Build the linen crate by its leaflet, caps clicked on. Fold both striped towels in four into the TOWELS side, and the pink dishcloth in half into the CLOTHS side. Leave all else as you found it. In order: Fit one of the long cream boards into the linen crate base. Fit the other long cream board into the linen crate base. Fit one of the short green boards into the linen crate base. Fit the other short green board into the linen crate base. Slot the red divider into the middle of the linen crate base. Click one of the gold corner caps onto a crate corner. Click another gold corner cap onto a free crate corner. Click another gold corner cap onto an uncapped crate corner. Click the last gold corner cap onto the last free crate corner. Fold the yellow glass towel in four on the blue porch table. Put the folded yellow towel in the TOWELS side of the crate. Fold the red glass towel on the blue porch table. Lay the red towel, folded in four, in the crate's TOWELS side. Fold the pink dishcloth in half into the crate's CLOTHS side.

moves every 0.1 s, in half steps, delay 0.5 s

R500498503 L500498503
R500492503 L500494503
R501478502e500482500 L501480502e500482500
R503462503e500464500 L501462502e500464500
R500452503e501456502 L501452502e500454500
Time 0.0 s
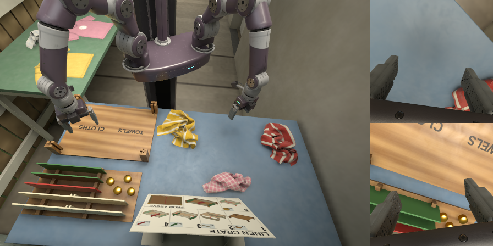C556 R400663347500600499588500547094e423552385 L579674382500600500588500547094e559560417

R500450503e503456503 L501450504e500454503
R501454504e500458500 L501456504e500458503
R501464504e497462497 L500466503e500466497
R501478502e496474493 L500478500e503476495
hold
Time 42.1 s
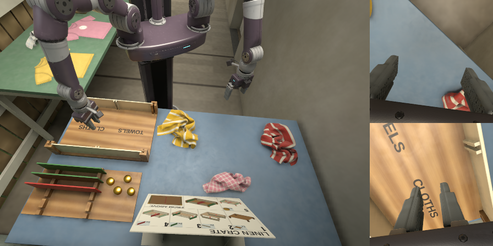C556 R402677353500600501473501404027e413556379 L572659401500600500588500548094e551545436

hold
hold
R501498502
B500499501
B500492509
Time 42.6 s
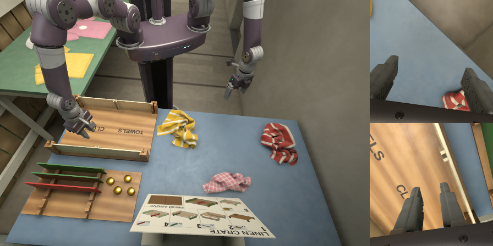C556 R401677345500600500471500404027e413559377 L572659401500600500588500548094e551545436

R500498503500502500500 B500478523
B500464538
B500454548
B501450552
B501453549
B500461542
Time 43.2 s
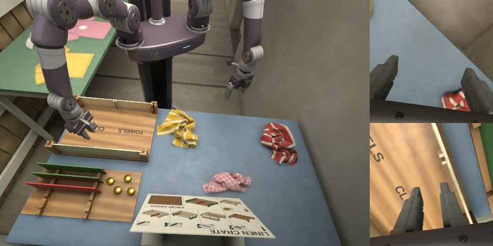C556 R403676342499600500474500404027e412559373 L572659403500600500586500551094e549545437

B500473529
B500488513
hold
hold
hold
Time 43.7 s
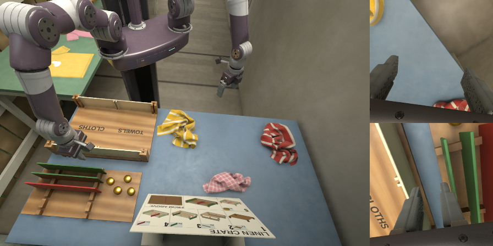C556 R406677316500600501491501400027e411559351 L560658407500600501576499565094e534545438

hold
hold
hold
hold
hold
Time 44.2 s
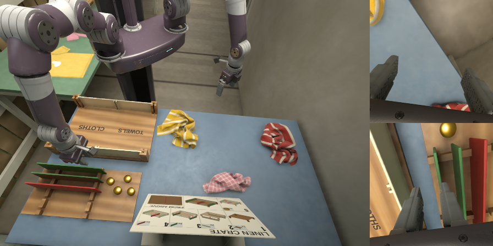C556 R408676315500600500494500400027e412559348 L561659409500600500574500567094e532545438

hold
R480500499500500500496
R458506494
R438510493500498500500
R425510491
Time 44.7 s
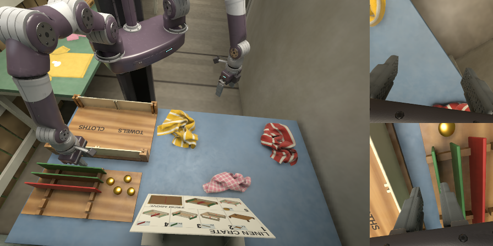C556 R407677314500600500494500400027e411559348 L560659409500600500574500567094e532545438

R424516492500498500500
R432522493498498501500
R459528496
R487530501
R501518502
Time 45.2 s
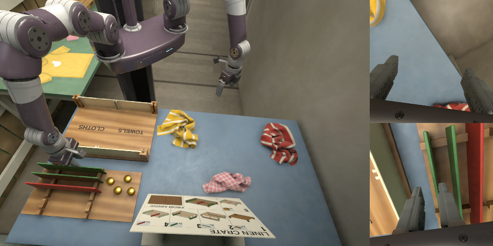C556 R395679312500600500494500400023e403563348 L560659409500600500574500567094e532545438

R503504503
hold
hold
R497506505
R495516510
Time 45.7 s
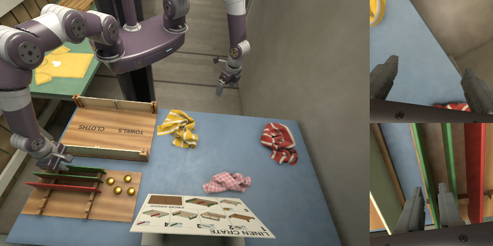C556 R385686310500600500495500400023e397571346 L560659409500600500574500567094e532545438

R495526510
R497534508
R498536507
R500536506
R500528503
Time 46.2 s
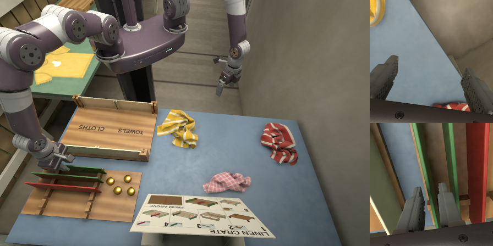C556 R385688311500600500495500400023e396572346 L560659409500600500574500567094e532545438

R500518503
R500508503
hold
hold
hold
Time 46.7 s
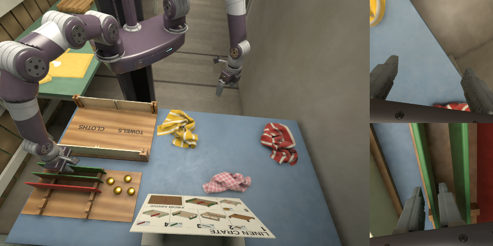C556 R384698312500600500495500400023e395580345 L560659409500600500574500567094e532545438

R501498502500500500476
hold
hold
R500496503
hold
hold
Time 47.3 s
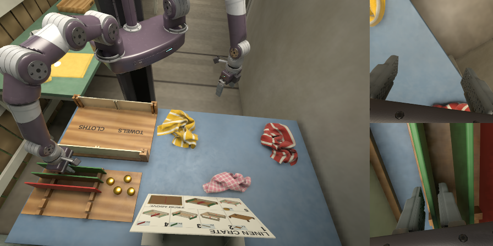C556 R384699312500600500495500400022e395582345 L560659409500600500574500567094e532545438

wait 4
R500478503
R500454503
R500434503
R500420503
R500416503
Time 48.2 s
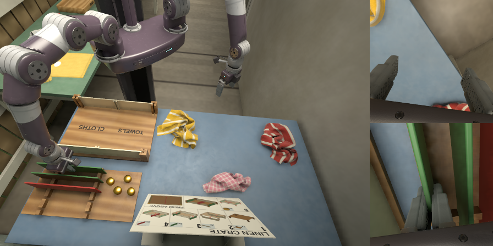C556 R384699312500600500495500400009e395582345 L560659409500600500574500567094e532545438

R503416503502498499500
R513426512502490499500
R528440526500482500500
R540464537500476500500
R548486543502470499500
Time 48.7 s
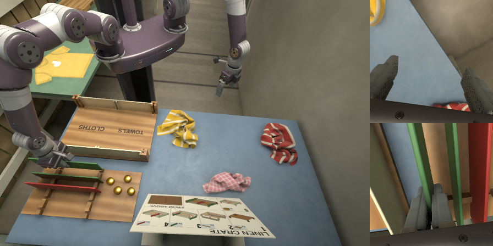C556 R384682312499600500495500400009e397566348 L560659409500600500574500567094e532545438

R550494541502468499500
R550496541500468500500
R550496544500468500500
R551496546502468499500
R551496546500468497500
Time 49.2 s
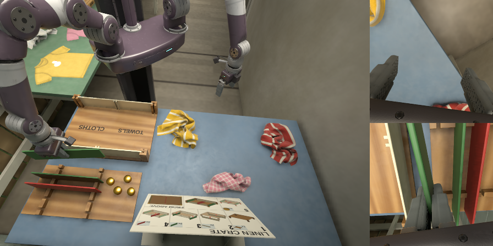C556 R392669319500600500514500401009e402552354 L560659409500600500574500567094e532545438

R550496544500470497500
R550496544502470499500
R550496541500468500500
R551496543500468500500
R554496543502470499500
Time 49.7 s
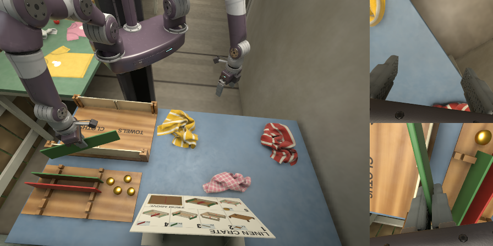C556 R406669331500600499544500410009e411547357 L560659409500600500574500567094e532545438

R557498541502470499500
R560498541500468500500
R563498541500468500500
R563500541500468497500e554496501 Le498500501
R561500539500470497500
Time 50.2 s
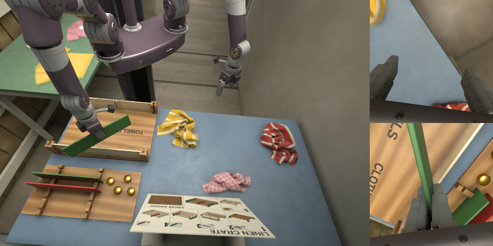C556 R421668342500600500569500427009e421544359 L560659409500600500574500567094e532545438

R563502541500470500500
R561502539500470500500
R561500539500468500500
R561500539500468500500
R563500538500468500500
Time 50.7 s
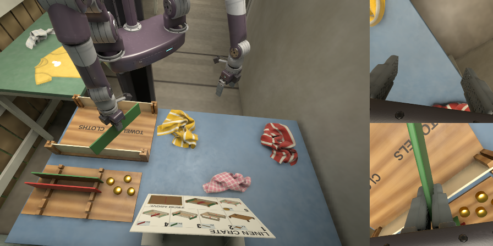C556 R438668353500600500587500451009e435542362 L560659409500600500574500567094e532545438

R563500538500470500500
R559502536500472500500
R540512524500480500500
R518522511500490500500
R505516503
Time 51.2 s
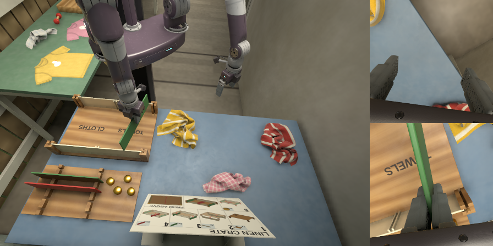C556 R455669364500600500598500480009e452543369 L560659409500600500574500567094e532545438

R500506500
hold
hold
R497500500499500498500
R496506498
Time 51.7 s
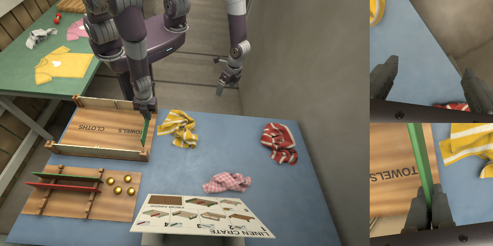C556 R464673369499600500600501496009e461546372 L560659409500600500574500567094e532545438

R496512498
R497514500
R498512501499502498500
R498506501
R498502501
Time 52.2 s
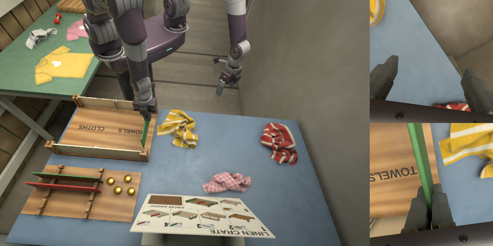C556 R464674369500600500600500496009e461547371 L560659409500600500574500567094e532545438

hold
hold
hold
hold
R500502503501498502500
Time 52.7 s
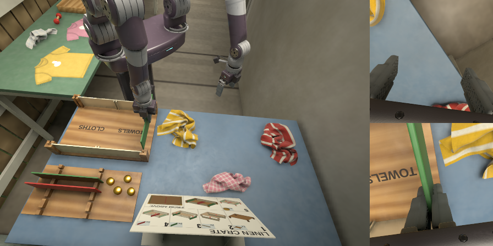C556 R464677368501600499600499495009e462550370 L560659409500600500574500567094e532545438

R500506503
R498508501
R498508501
R498510501
R498510501
R498508501
R498508501
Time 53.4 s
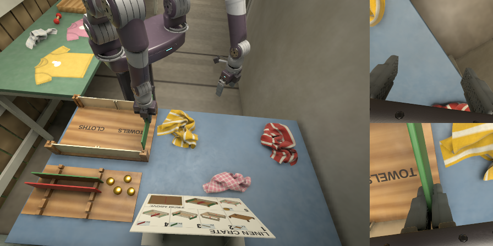C556 R464678369500600500600500496009e463552369 L560659409500600500574500567094e532545438

R498508501
R498510501
R498510501
R498508501
R500508503
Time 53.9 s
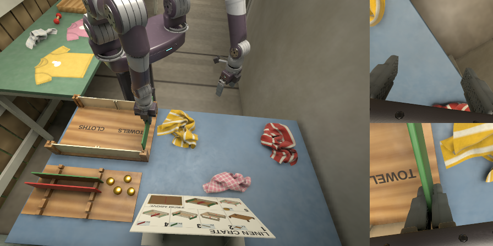C556 R464681368500600500600500495009e464555368 L560659409500600500574500567094e532545438

R500508503
R498508501
R498510501
R498510501
R498508501
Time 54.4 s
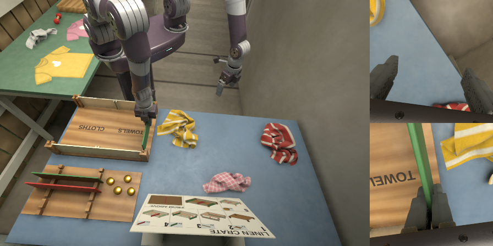C556 R464684369500600500600500495009e465558367 L560659409500600500574500567094e532545438

R498508501
R498510501
R498510501
R498508501
R498508501
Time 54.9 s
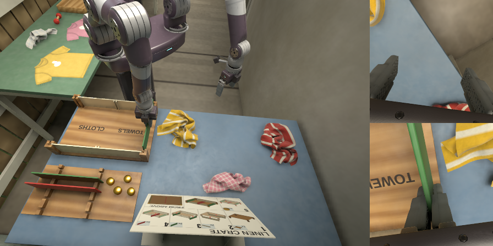C556 R464687368500600500600500495009e466561366 L560659409500600500574500567094e532545438

R498508501
R498508501
R498510501
R500510503
R500508503
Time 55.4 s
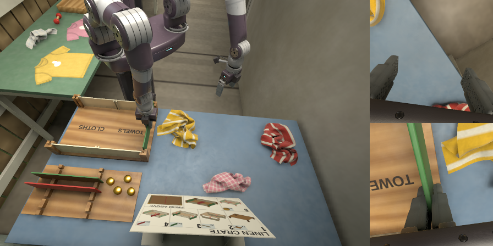C556 R464691368500600500600500495009e466564365 L560659409500600500574500567094e532545438

R498508501
R498508501
R498508501
R498510501
R498510501
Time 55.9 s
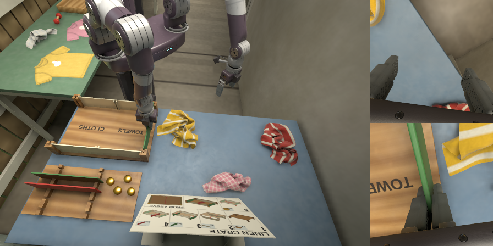C556 R464694369500600500600500495009e467567364 L560659409500600500574500567094e532545438

R498508501
R498508501
R498506501
R498504501
hold
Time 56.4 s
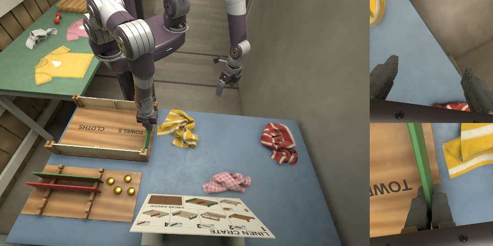C556 R464697368500600500600500495009e468571363 L560659409500600500574500567094e532545438

R498498501500500500500
hold
hold
hold
hold
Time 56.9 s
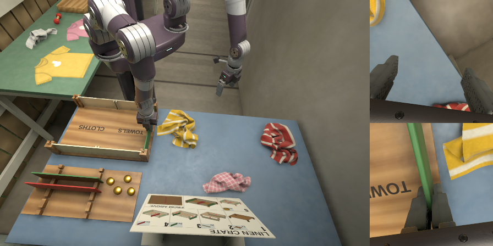C556 R464698368500600499600500495009e468572363 L560659409500600500574500567094e532545438

hold
R498498501500500500514
hold
hold
hold
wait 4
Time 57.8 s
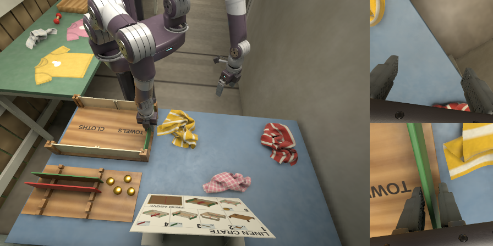C556 R464698368500600499600500495023e468572363 L560659409500600500574500567094e532545438

hold
hold
R498500501
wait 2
R498478501 Le494508505
R498454501
R497434500500502500500
R493424495500506500500
R476438481500514500500
R456460465501524502500
R445482455501528502500
R442494452500530500500
R442498455500532500500
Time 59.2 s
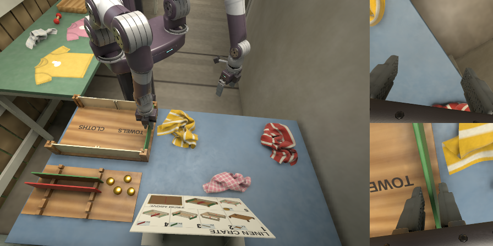C556 R464688368500600499600500494023e464559367 L560659409500600500574500567094e531546439

R443498457500532500500
R443498457498532501500
R445498455498532501500
R445498455500532500500e445506492 Le503502497
R443500457500532500500
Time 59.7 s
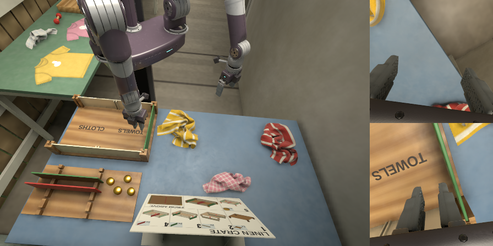C556 R451680357500600500596500471023e447554360 L560659409500600500574500567094e531546439

R442498458498532501500
R442498458498532501500
R442498455498532501500
R442498455498530501500
R443498457500530500500
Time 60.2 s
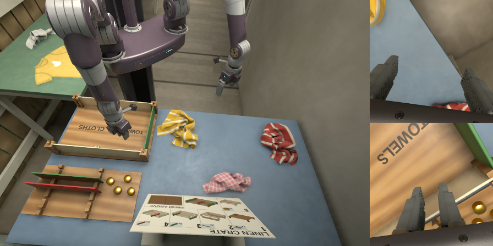C556 R436680344500600500582500443023e431555355 L560659409500600500574500567094e531546439

R443498457500532500500
R443498457500532503500
R445498455500530503500
R445496455498530501500
R445496458498532501500
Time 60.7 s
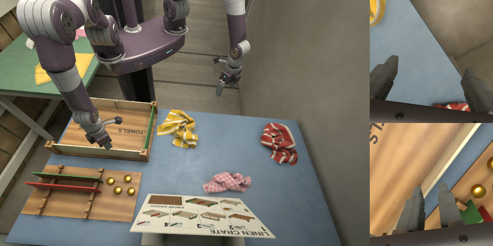C556 R420680332500600500562500421023e418557352 L560659409500600500574500567094e531546439

R445498458498532501500
R443498457498530501500
R445496458498530501500
R447498458498530501500
R447506458498530501500
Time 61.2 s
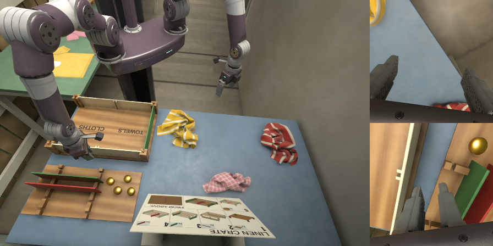C556 R405680319500600500536500407023e408562349 L560659409500600500574500567094e531546439

R450514461498526501500
R470524478500516500500
R490530495
R501520502498502501500
hold
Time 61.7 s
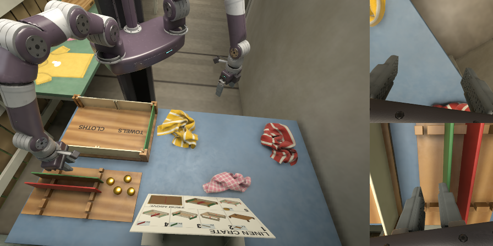C556 R389680306500600500506500400023e400570347 L560659409500600500574500567094e531546439

hold
hold
hold
hold
hold
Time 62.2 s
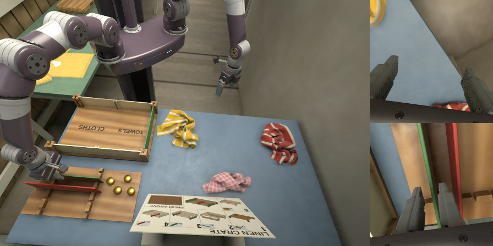C556 R384687301500600501495501400023e397577345 L560659409500600500574500567094e531546439

hold
R500496503
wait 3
R501506504
R501518504
R501528502
R501534502
R500536503
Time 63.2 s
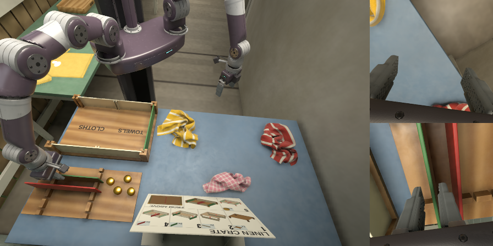C556 R384686302500600500496500400023e397577345 L560659409500600500574500567094e531546439

R500534503
R501526504
R503516503
R501508502
hold
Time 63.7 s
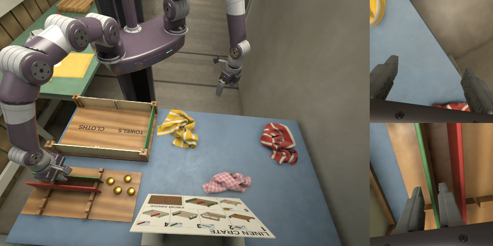C556 R384694302500600501496501400023e397584344 L560659409500600500574500567094e531546439

hold
hold
R500496503500500500476
hold
hold
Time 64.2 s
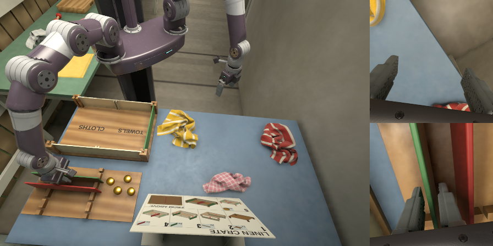C556 R384700302500600501496501400023e397589343 L560659409500600500574500567094e531546439

R500498503
hold
hold
hold
hold
hold
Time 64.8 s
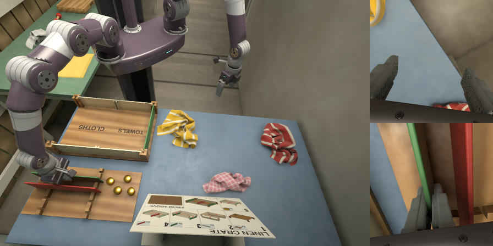C556 R384699301500600500495500400009e397589343 L560659409500600500574500567094e531546439

hold
R500478503
R500456503
R500434503
R500420503
R500414503500500500500
R498416504500498500500
R492426518500490500500
R487438533502480499500
